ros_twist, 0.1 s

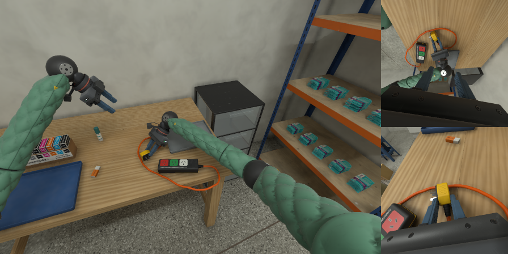R 806 132 32, -38 60 -71, 84 53 0, 29. L 810 241 333, 19 -50 -84, 98 2 21, 52. Camera 151 -7 740, 76 -10 -64, -12 -99 0

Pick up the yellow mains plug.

right_twist: {linear: {x: 0.000, y: 0.001, z: 0.050}, angular: {x: -0.03, y: -0.07, z: 0.00}}
right_gripper: {position: 0.000}
left_twist: {linear: {x: 0.001, y: 0.000, z: -0.010}, angular: {x: 0.01, y: 0.09, z: 0.09}}
left_gripper: {position: 0.052}
